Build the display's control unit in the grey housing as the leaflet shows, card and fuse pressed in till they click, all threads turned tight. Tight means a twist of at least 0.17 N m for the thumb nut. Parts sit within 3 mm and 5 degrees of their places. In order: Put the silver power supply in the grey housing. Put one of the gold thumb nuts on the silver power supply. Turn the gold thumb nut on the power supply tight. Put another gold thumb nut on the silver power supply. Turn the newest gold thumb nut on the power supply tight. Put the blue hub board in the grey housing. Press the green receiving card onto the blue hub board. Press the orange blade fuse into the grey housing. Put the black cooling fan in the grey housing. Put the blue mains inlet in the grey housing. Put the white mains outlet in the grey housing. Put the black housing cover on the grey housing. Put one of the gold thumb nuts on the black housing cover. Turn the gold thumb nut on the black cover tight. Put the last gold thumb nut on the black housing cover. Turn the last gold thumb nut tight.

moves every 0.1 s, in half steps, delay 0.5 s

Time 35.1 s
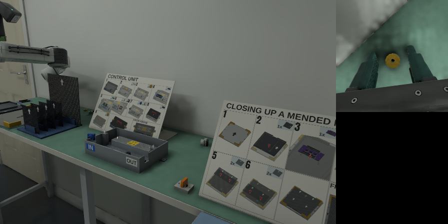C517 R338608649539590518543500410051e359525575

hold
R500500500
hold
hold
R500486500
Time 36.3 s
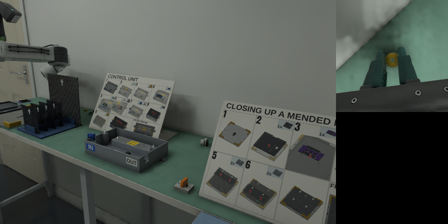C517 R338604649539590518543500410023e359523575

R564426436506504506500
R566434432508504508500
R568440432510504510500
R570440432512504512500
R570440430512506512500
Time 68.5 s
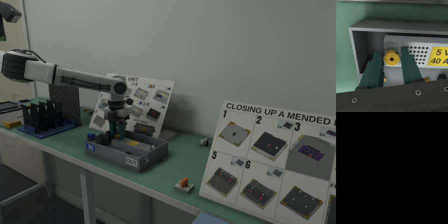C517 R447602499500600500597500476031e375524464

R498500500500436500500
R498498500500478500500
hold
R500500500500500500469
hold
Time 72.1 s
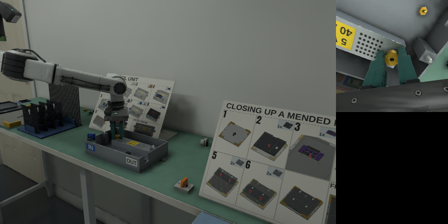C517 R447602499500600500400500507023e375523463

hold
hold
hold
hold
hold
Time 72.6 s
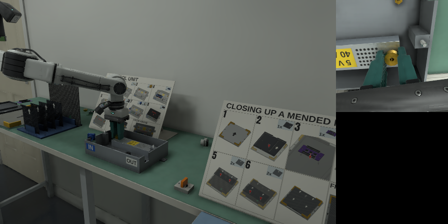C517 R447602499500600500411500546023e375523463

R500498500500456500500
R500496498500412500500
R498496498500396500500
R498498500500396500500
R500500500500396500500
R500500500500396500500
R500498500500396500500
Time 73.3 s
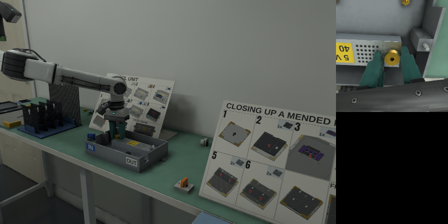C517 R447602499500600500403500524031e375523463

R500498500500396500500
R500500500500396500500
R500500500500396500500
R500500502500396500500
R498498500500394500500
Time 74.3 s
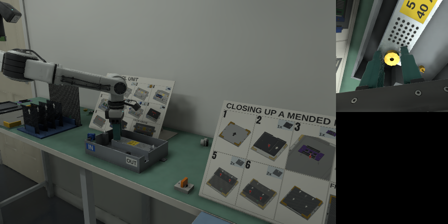C517 R447602499500600500514500401031e375523464

R500500500500478500500
hold
R500498500500500500469
hold
hold
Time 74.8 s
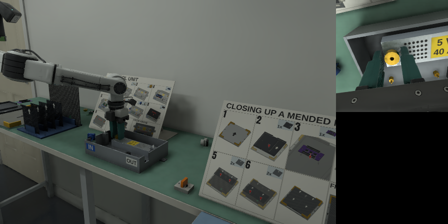C517 R447602499500600500587500451031e375523463

hold
hold
hold
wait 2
R500500500500524500500
R500500500500546500500
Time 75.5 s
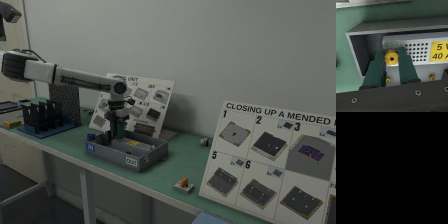C517 R447602499500600500589501455024e375523463

R500500500500554500500
R500500500500556500500
R500500500500556500500
R500500500500556500500
R500500500500556500500e500506500
R500500500500554500500
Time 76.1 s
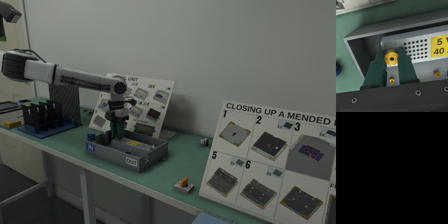C517 R447602499500600500580501440023e375523463

R500500500500554500500
R500500500500556500500
R500500500500556500500
R500500500500556500500
R500500500500556500500
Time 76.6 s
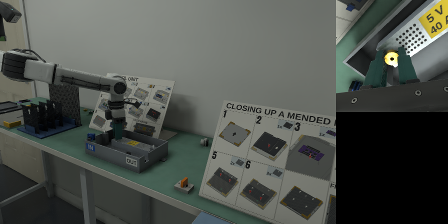C517 R447602499500600500539500408023e375523463

R500500500498554500500
R500500500498554500500
R500500500500556500500
R500500500500556500500
R500500500500554500500
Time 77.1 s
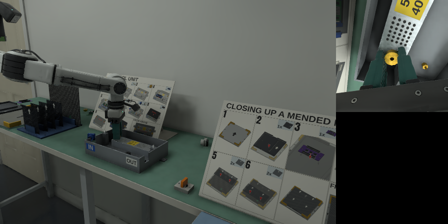C517 R447602499500600501488500401023e375524463

R500500500500554500500
R500500500500556500500
R500500500500556500500
R500500500500556500500
R500500500500556500500
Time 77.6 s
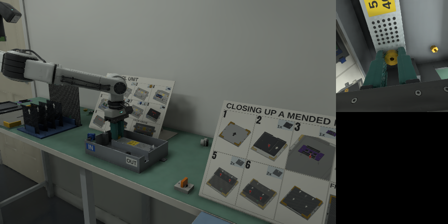C517 R447602499500600500440500420023e375523463

R500500500500554500500
R500500500500540500500
R500500500500488500500
R500500500500474500500
hold
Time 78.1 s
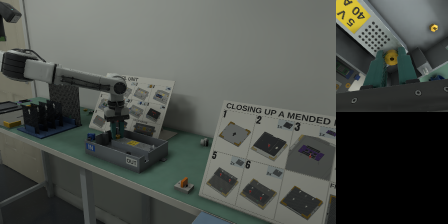C517 R447602499500600500408500460023e375523463

hold
hold
R500500500500508500500
R500500500500516500500
R500500500500514500500
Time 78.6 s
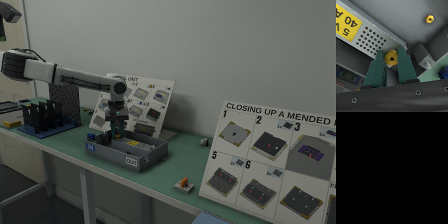C517 R447602499500600500403500475023e375523463

hold
hold
R500500500500502500510
R500500500500502500509
hold
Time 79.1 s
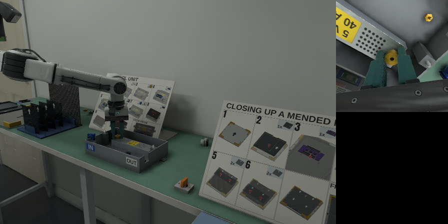C517 R447602499500600500402500480022e375523463

hold
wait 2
R500496500
R500488500
R498476500
R498460500
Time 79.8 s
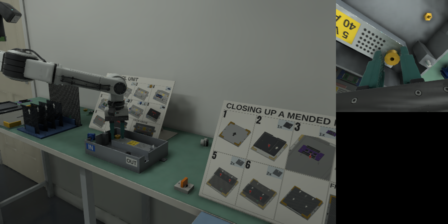C517 R447602499500600500402500482032e375523463

R500448500
R500448500
R500458500
R500476500
hold
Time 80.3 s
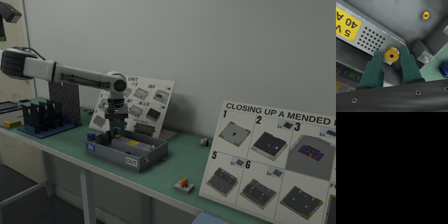C517 R447598499500600500402500482031e375521463

hold
hold
R488474514498496498519
R475444529498492496500
R467420539496488494500
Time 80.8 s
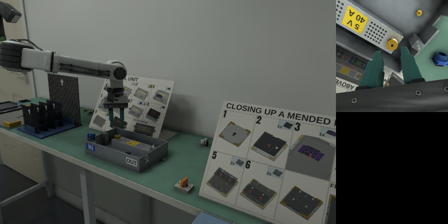C517 R447588499500600500402500482031e375515461

R463410543496484490500
R460404553495480482500
R460408557495478478500
R462418569497476474500
R463426579501476470500
R461438591505474470500
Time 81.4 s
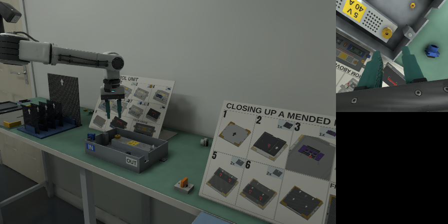C517 R443578504503600498403502477039e373508459

R461450601507472472500
R461462607507470478500
R461468609505468484500
R459470609502470492500
R457472607500470498500
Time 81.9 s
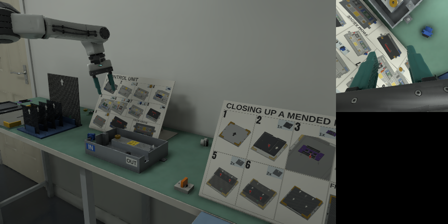C517 R432555521526597498413522457050e368490456

R457472607498468500500
R455472607498468500500
R453478608498470498500
R451486606498470498500
R445504604498468498500
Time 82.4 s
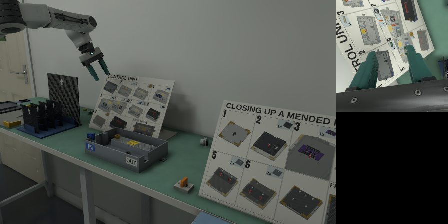C517 R422544550542590512433539437050e371483465

R441522598496470498500
R437544584490472500500
R436562572482474501500
R438574562476476497500
R438578556472478495500
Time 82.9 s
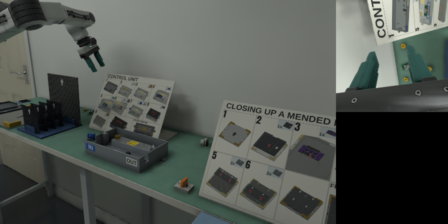C517 R409538579537590522455538419050e379480484

R440578552470480491500
R440578552472480489500
R440578554476480489500
R442578554482482489500
R440578556488484488500
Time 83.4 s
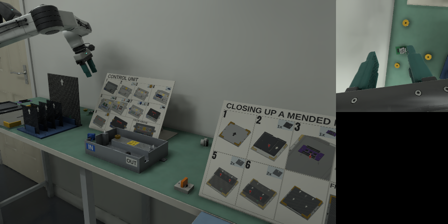C517 R393551601533593519478527406050e383484509

R442576554492486490500
R451562546496488492500
R465544533498492496500
R483522517
R494506504502498500500
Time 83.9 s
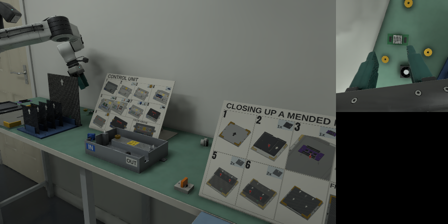C517 R377573616539592503497504400050e380492541

R500498500
hold
hold
hold
R518520499
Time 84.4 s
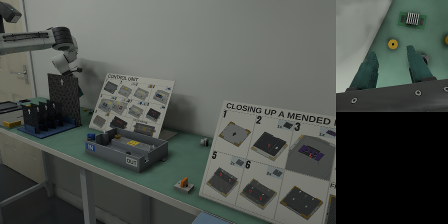C517 R365588626544590502506499400050e373501558

R536544499498498502500
R538562499498496504500
R528566501
R516560499502498502500
R506548500
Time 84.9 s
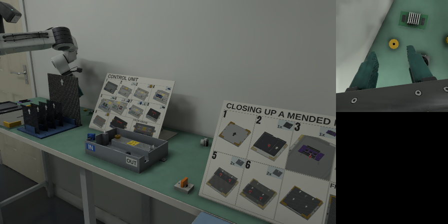C517 R366588627544590503507500400050e373501557

R502534500
R498522500
R498510500
R500502500
hold
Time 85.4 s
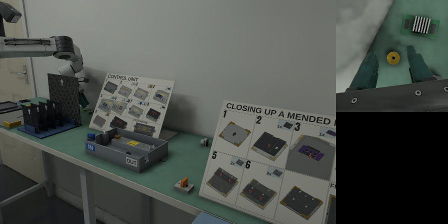C517 R373604626542591504509500400050e375511556

R500500498500500500460
R500500500500500500460
R500498500500500500460
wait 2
R500500500500500500460
R500500500500500500463
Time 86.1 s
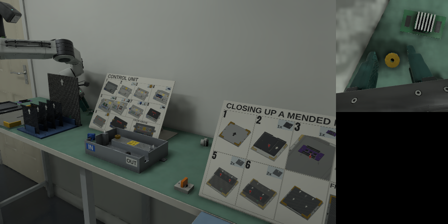C517 R373609626542591504509500400050e374515557

hold
hold
hold
hold
hold
R500488498
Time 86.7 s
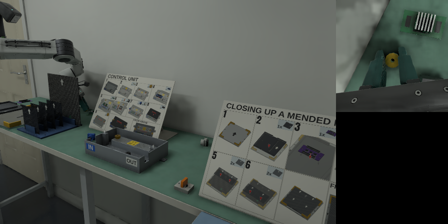C517 R373608627542591504509500400024e374515557

R500474498
R500456500
R500442500
R500424496
R502410492500496500500
R502398490502490500500
R504394486504484502500
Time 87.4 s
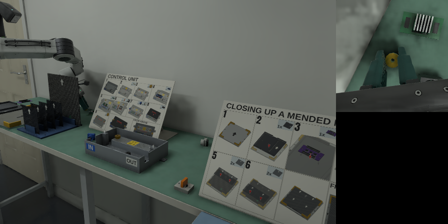C517 R374606626542591504509500400023e375513556

R505394480504478502500
R505396476506476504500
R505398474506474504500
R507398472506474504500
R505398474508474504500e511470418
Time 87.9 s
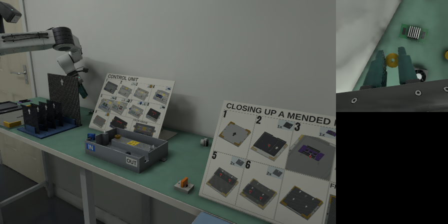C517 R374584625542590506513501401023e377499550

R503398472506474504500e513490420
R505398472506476504500e506488428
R505402472504480504500e504494440
R503420476502486504500e507508458
R501444484502492502500e503504474
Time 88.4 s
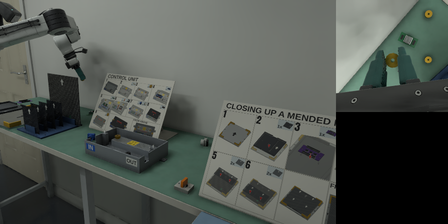C517 R375556619537591521535507407023e380483531

R502470492
R500488498500498500500
hold
R500500500
hold
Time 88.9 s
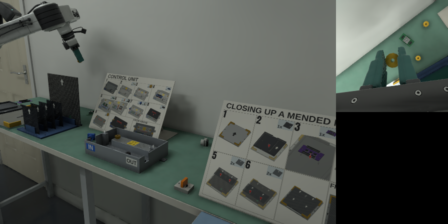C517 R376530611528591532553513416023e382481513

B501497500
B503490500
B505484500
B506478500
B508471500
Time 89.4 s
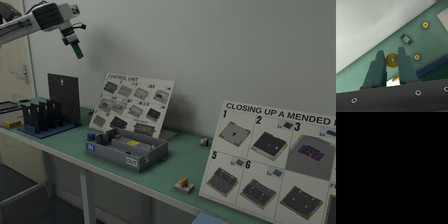C517 R376526610527591533554514417023e382480512

B510465500
B511460500
B513454500
B514449500
B515445500
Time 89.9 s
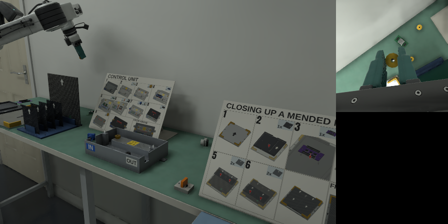C517 R382526604527591533554514417023e387480506

B517442500
B518439500
B518436500
B518434500
B519433500
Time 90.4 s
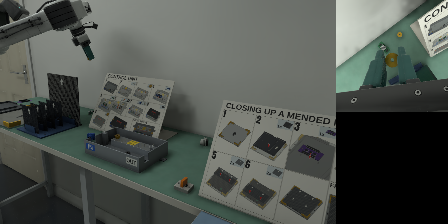C517 R401526584527591533554514417023e404480488

B519432500
B519432500
B519434500
B518436500
B518438500
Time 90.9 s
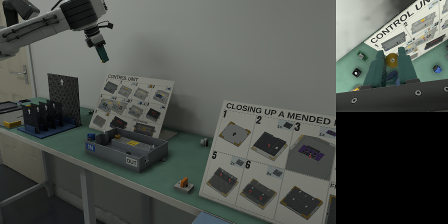C517 R426526558527591533554514417023e429480462

B517441500
B516444500
B514448500
B513453500
B512459500
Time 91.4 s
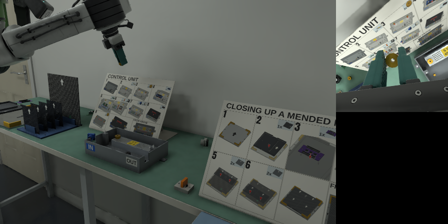C517 R453526529527591533554514417023e456480434

B510464500
B509469500
B507476500
B505483499
B503489500
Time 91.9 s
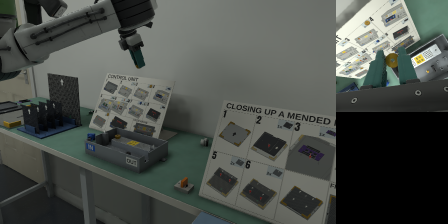C517 R473526507527591533554514417023e477480411

hold
hold
hold
hold
hold
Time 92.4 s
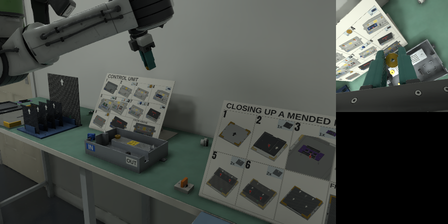C517 R484526497527591533554514417023e489480399

hold
R500526490498496498500
R499558478498492498500
R501584470496486496500
R501596466496480496500
R501602466494476496500
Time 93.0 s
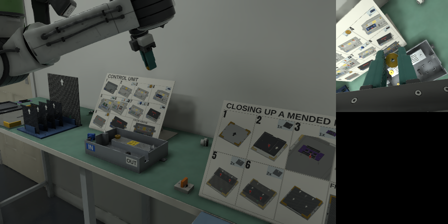C517 R484526497527591533554514417023e489480398

R501602464494476494500
R501602464496474494500
R501602464496474494500
R499604466496478494500
R499602468496480494500
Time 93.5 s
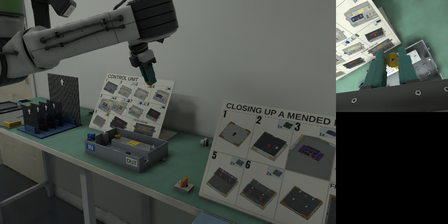C517 R484543491526591533563510423023e492489392

R499596472498484494500
R499586480498490496500
R500570488
R500554494
R500536496500500500500
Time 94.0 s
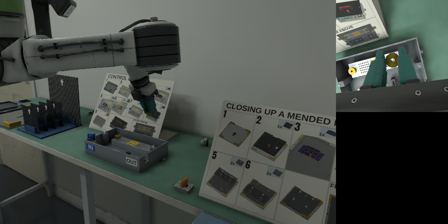C517 R484571482523591534579503439023e494504383

R500522498
R500510500
hold
R500500500
hold
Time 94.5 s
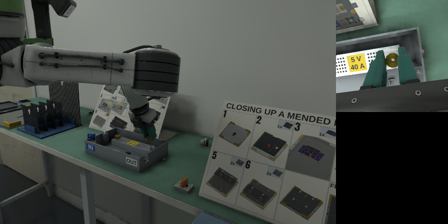C517 R484593477523591535584500446023e494517380

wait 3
R500500500
R500504500
R500508502502500500500
R500510502
R500510500
R500510498
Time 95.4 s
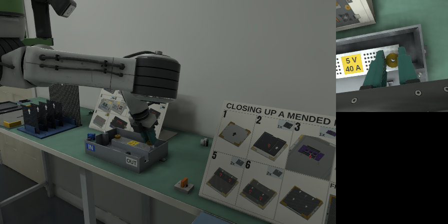C517 R484596477523591535584500446023e494519380

hold
R500502500
hold
hold
R500500500
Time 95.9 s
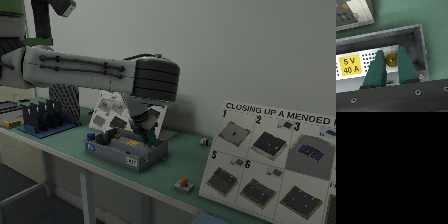C517 R484598477523590536584500446023e493521380

hold
hold
hold
R500500500500500500513
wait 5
R498500498494488502500
R496502496482462509500e507454518
R496502496472438511500
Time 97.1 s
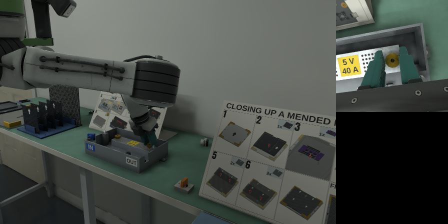C517 R484599477523590536584500446032e493521380

R498502498466424509500
R498502496462418507500
R498504496462416501500
R498504496466416495500
R500502496478416495500
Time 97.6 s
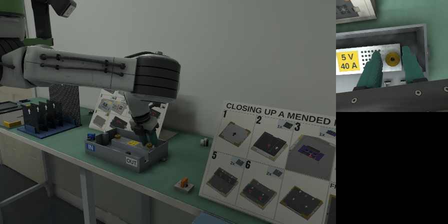C517 R484600476516593533590499457036e494517382

R500500498492416496500
R500498500498418500500
R500498500500418500500
R500500500502416500500
R500500500502416500500
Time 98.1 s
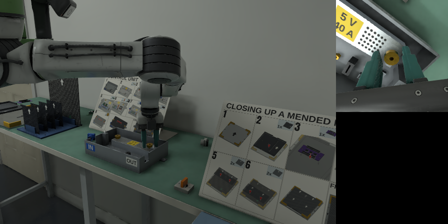C517 R483601475499600504595500530036e495510398

R500500500500416500500
R500500500500416500500
R500500500500418500500
R500498500500418500500
R500498500500416500500
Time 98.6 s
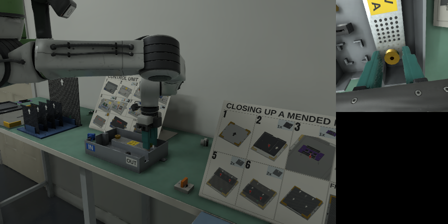C517 R483601475500600500546500589036e495510400

R500500500500416500500
R500502498500416500500
R500502500500422500464
R500500500500452500500
hold
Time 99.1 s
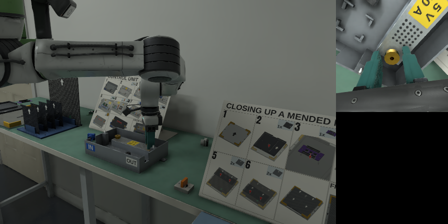C517 R483601475500600500470500595036e495511400

R500498498500498500500
hold
R500500500
hold
hold
